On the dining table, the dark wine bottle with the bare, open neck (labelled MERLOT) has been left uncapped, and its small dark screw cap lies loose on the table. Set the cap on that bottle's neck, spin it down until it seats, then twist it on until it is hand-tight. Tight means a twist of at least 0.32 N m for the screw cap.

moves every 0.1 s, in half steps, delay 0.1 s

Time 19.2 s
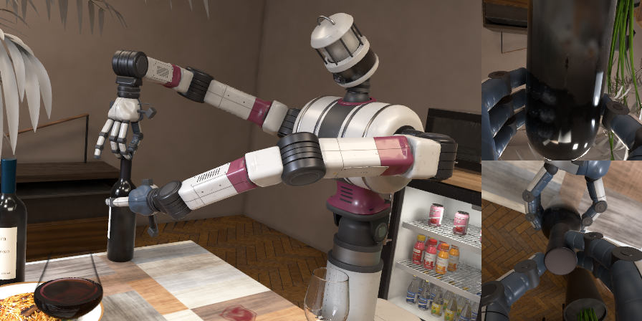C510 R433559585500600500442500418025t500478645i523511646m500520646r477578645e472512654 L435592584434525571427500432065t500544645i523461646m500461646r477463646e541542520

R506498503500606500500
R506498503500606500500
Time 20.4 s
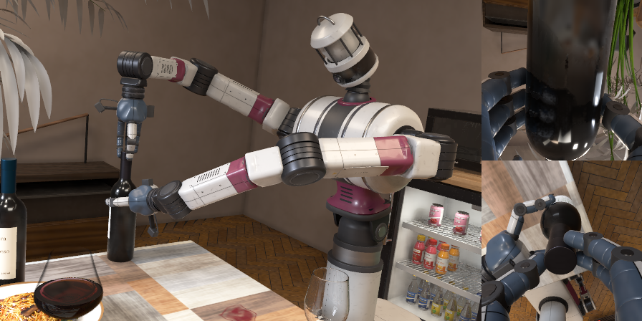C510 R436559585500600500481500598024t500478645i523511646m500520646r477578645e474506655 L435592584434525571427500432065t500544645i523461646m500461646r477463646e541542520

R504498499500548498500 L503502505502472500500
R504500499500540500500 L503502507500472500500
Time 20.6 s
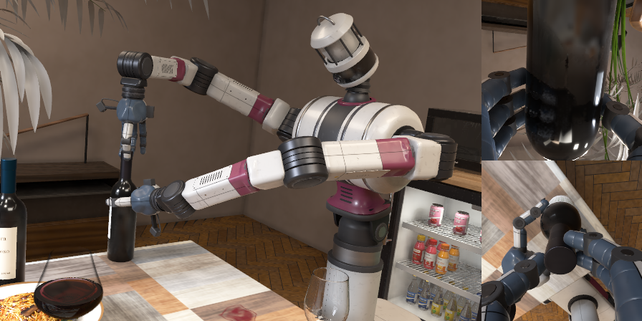C510 R436559585500600500505500600025t500478645i523511646m500520646r477578645e474505654 L435592585429525566432500426065t500544645i523461646m500461646r477463646e543545516

R507500495500536500500e518458491 L501500504500472500500e544646494
R507500495498534500500e538414471 L498500502500472500500
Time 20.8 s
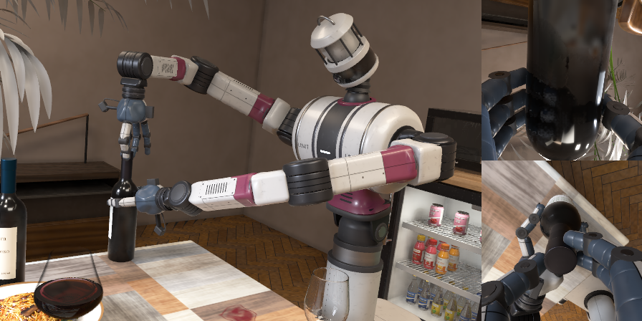C510 R436559585500600501520499598025t500478645i523511646m500520646r477578645e474504654 L436592585423525558440500420065t500544645i523462646m500462646r477463646e546556512

R505500497498532500500e553396455 L496500499502472500500
R504500499500530500500e554412453 L494502501502474500500
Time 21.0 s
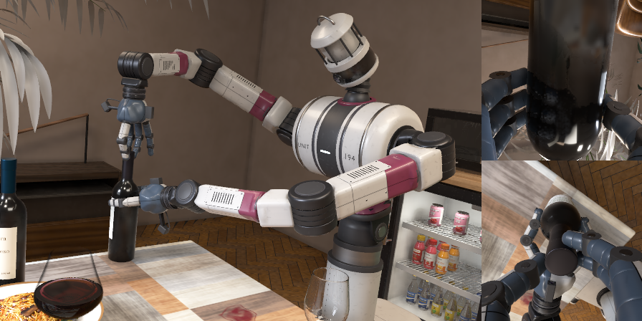C510 R437559584500600500532500595025t500478645i523509646m500520646r477578645e478496652 L436592585418526551447500415064t500545645i523462646m500462646r477464646e551569512

R502498500500522500500i500488494m500477491e537444464 L492502500502480500500e521568549
R502498502500512500500 L492502500502486500500e512540535
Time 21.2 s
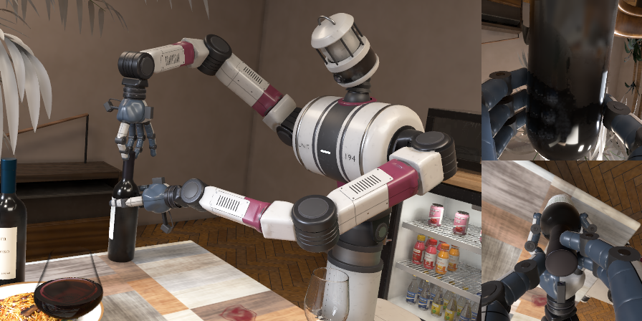C510 R437559584500600500541500591025t500478645i523508645m500521646r477578645e484486647 L436592585414525544454500411064t500544645i523462646m500462646r477464646e553577516

Le504518519
hold
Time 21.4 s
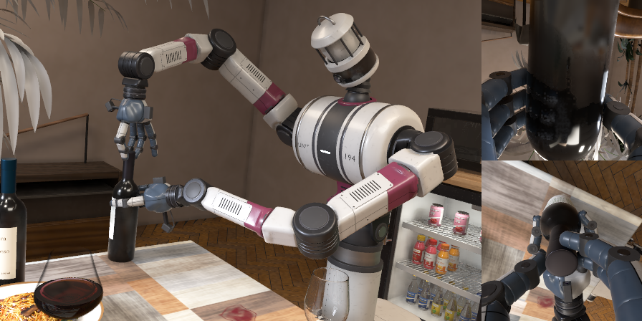C510 R437559584500600500545500589025t500478645i523507645m500521646r477578645e486484645 L436592585413525541457500410065t500544645i523462646m500462646r477464646e555581519

Rt500523490i500490494m500478491 L494502497502496500500t500473495i500513499m500514499r500513499
R502500500500500500500t500511496i500495497m500489496 L494502499502498500500t500487499i500506500m500507500r500506500
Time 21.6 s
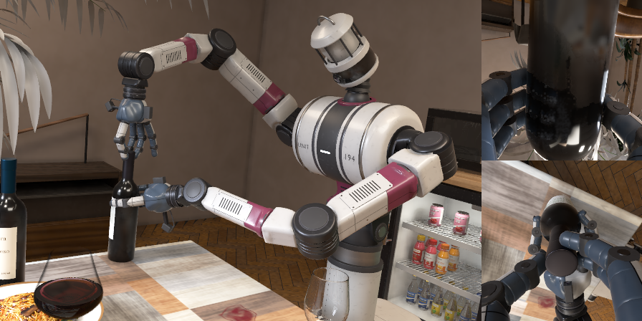C510 R437559584500600500545500589025t500478645i523507645m500521646r477578645e486483645 L436592585412525541458500409065t500544645i523462646m500462646r477464646e555581519

R500500500500496500500t500499500i500501500m500500501 L494502497502500500500t500501500i500500501m500500501r500500501
R498498500500492500500t500498500i500502500m500501500 Lt500502500i500499500m500499500r500499500
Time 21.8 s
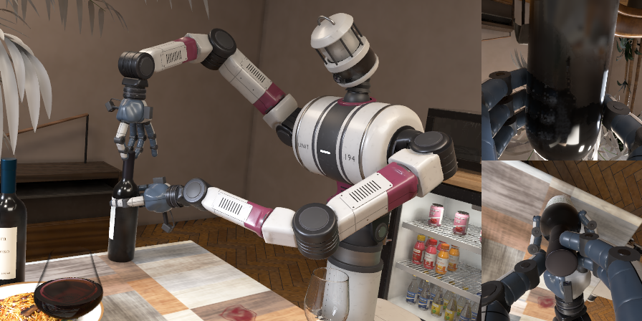C510 R437559584500600500545500589025t500478645i523508645m500521646r477578645e486483645 L436592585413525542457500410065t500544645i523462646m500462646r477463646e554581519

R496500501500490498500t500498500i500503500m500503500 L494502499500500500500t500503500i500498500m500498500r500498500
R496500501500490498500t500497499i500504500m500504499 Lt500504500i500497499m500497499r500497499
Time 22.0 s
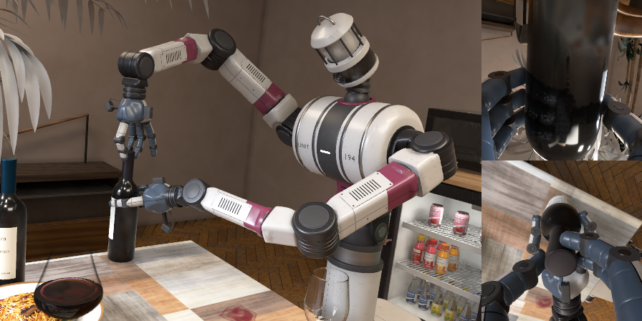C510 R437559584500600500542500591029t500475645i523508645m500522647r477578645e485484645 L436592584413525542457500410068t500546645i523460647m500460646r477462647e554580518

R498500502500492500500t500492500i500516501m500509500r500508496 L498500500500500500500t500509500i500490500m500490500r500488500
R498500500500492502500t500482499i500529501m500516500r500516491 Lt500515500i500481500m500481500r500480500
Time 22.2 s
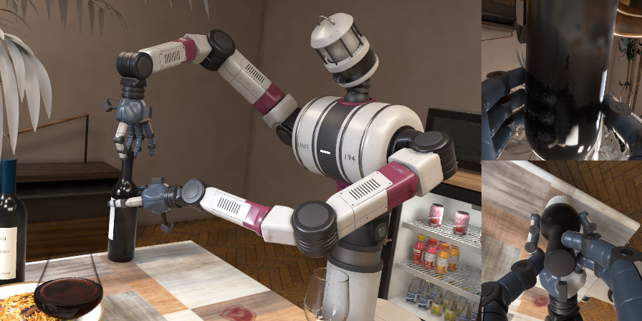C510 R436559584501600500539500592032t500474645i523510645m500523647r477578645e485484645 L435592584413525542456500410071t500547645i523459646m500459646r477461646e554580518

R500498500500494500500t500476499i500534500m500519500r500519488 L500500500500502500500t500518500i500482500m500479500r500478500
R500486500500490502500t500485500i500522500m500513500r500515490 L511498496t500513500i500485500
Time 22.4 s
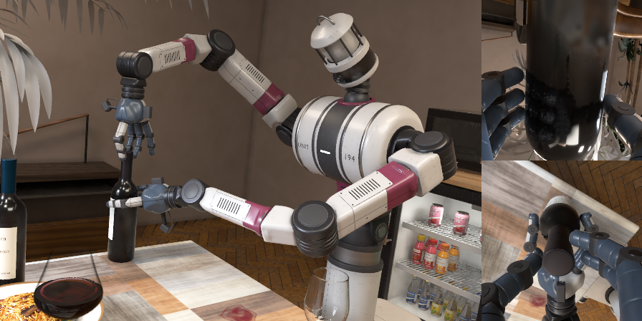C510 R436559584500600500536500593044t500468645i523522646m500530647r477584642e485484645 L435592584413525542456500410085t500553645i523451647m500451646r477452647e554580518

R502466500501482506500t500494500r500511492 L527492485m500493500
R513442505500476510500i500502500 L547484477
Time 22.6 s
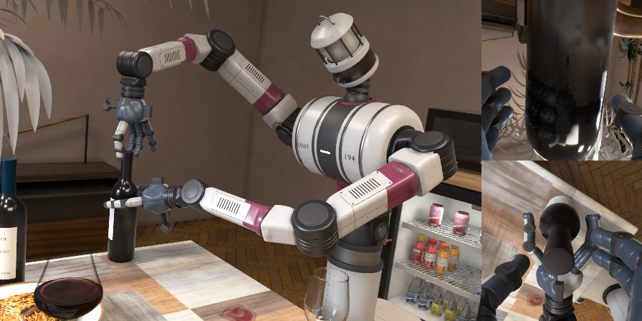C510 R436558584500600500533500594068t500455645i523541646m500541647r477595635e485484645 L436592584413525543456500410107t500563645i523440647m500438646r477439647e554580517

R528428512500472512500r500504497 L563482469i500499500r500499500
R546436523498470512500e535468560 L570480467t500501500
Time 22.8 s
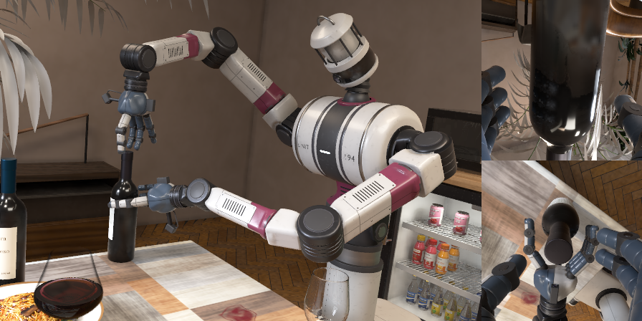C510 R437552585496600500525501597071t500454645i523543646m500542647r477601631e488481647 L441590582413525543456500410111t500565645i523436647m500436646r477437646e557582513

R565454533498470512500e538474577 L570480467
R572472536498470510500e535486582 L565482468
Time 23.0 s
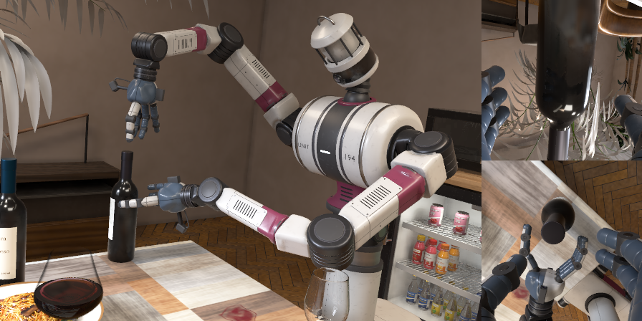C510 R441545587491600498514503599070t500455645i523543646m500542647r477602630e492477653 L448588578413525543456500410112t500565645i523436647m500436647r477436646e563584507

R569484534498470510500r500501499e512516584 L559484471
R556492527498472510500e492542582 L547486477
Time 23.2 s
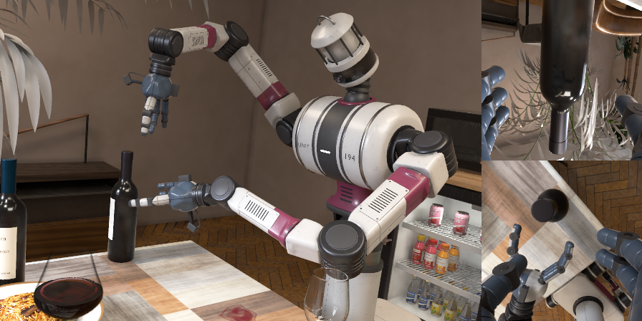C510 R449542591487599496503504600070t500455645i523543646m500543647r477602630e496476662 L455586575413525543456500410112t500566645i523436647m500436647r477436646e568586502

R541496522497476507500e485548566 L536490484
R524498515497484504500e488534540 L522494490
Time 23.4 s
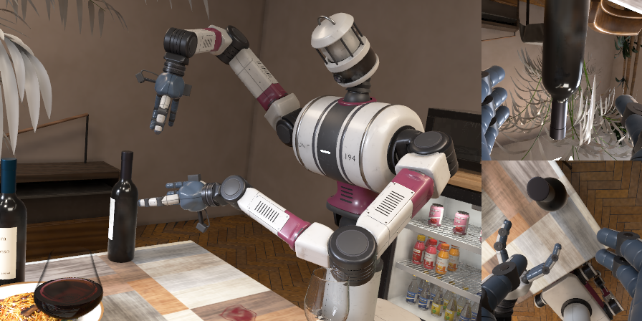C510 R455541594483598494492505600070t500455645i523543646m500543647r477601630e495480671 L461585572413525543456500410112t500566645i523436647m500436647r477436646e572587498

R511498504e495514515
hold
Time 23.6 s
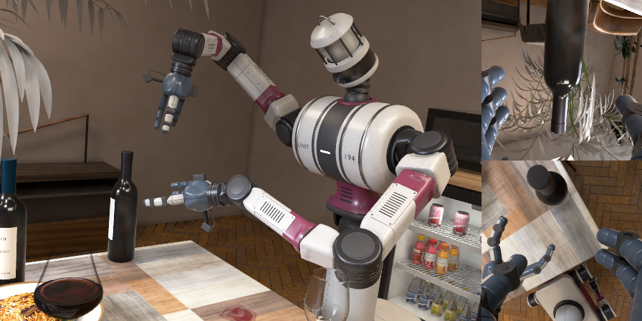C510 R458540595482598491485506599070t500455645i523543646m500543647r477601630e494484676 L463584571413525543456500410112t500566645i523436647m500436647r477436646e574587496

hold
R498500500500500500500
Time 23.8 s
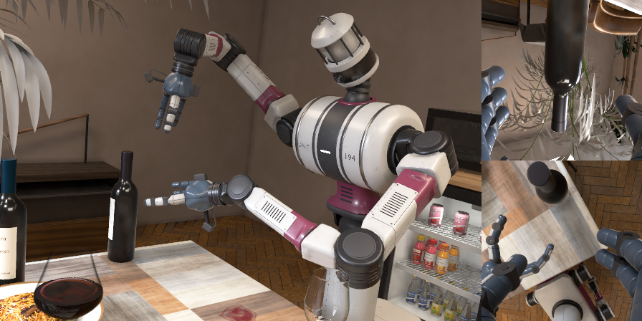C510 R459540595482598491485506599070t500455645i523543646m500543647r477601630e494484676 L464584571413525543456500410112t500566645i523436647m500436647r477436646e574587496

hold
hold
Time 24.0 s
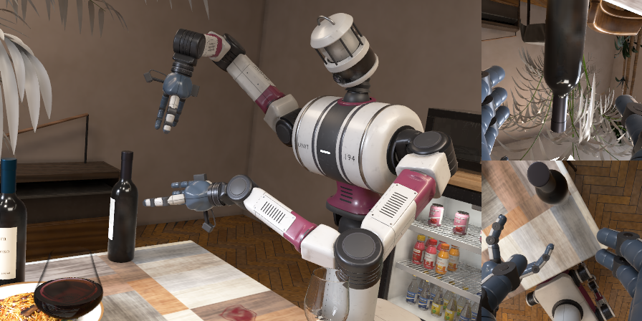C510 R458540595482598491485506599070t500455645i523543646m500543647r477601630e494484676 L464584571413525543455500410112t500566645i523436647m500436647r477436646e574587496

hold
hold
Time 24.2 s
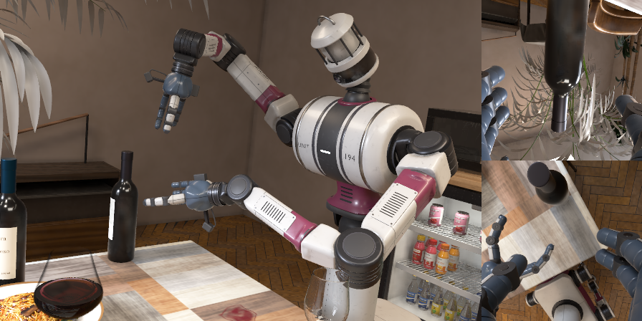C510 R458540595482598491484506599070t500455645i523543646m500543647r477601630e494484676 L464584571413525543455500410112t500566645i523436647m500436647r477436646e574587496

hold
hold
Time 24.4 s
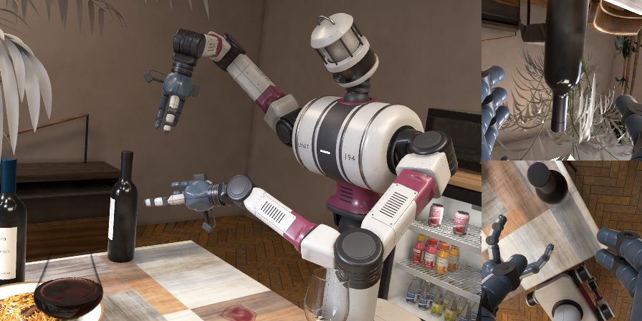C510 R458540595482598491485506599070t500455645i523543646m500543647r477601630e494484676 L463584571413525543455500410112t500566645i523436647m500436647r477436646e574587496

hold
hold
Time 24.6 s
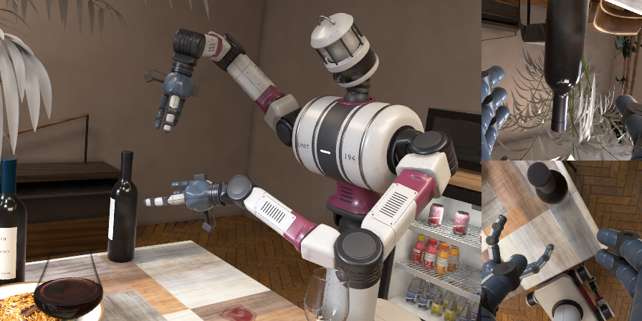C510 R458540595482598491485506599070t500455645i523543646m500543647r477601630e494484676 L464584571413525543455500410112t500566645i523436647m500436647r477436646e574587496

hold
hold
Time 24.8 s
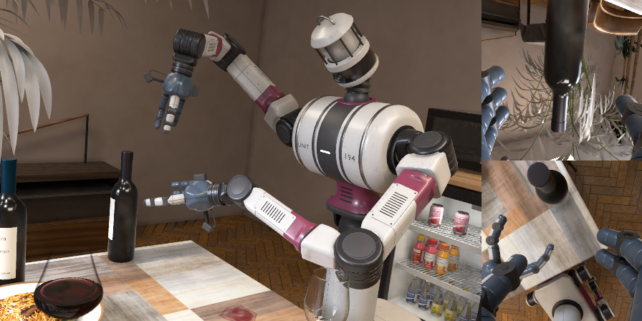C510 R458540595482598491485506599070t500455645i523543646m500543647r477601630e494484676 L464584571413525543455500410112t500566645i523436647m500436647r477436646e574587496

hold
hold
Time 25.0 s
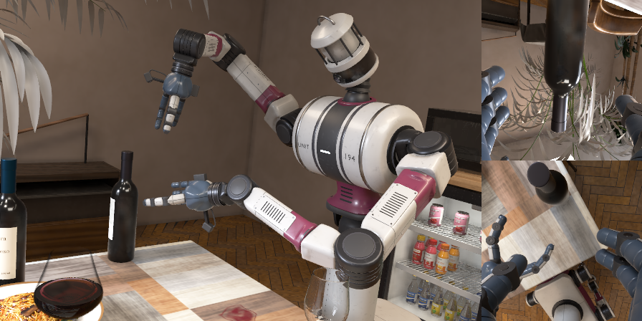C510 R458540595482598491485506599070t500455645i523543646m500543647r477601630e494484676 L464584571413525543455500410112t500566645i523436647m500436647r477436646e574587496

done
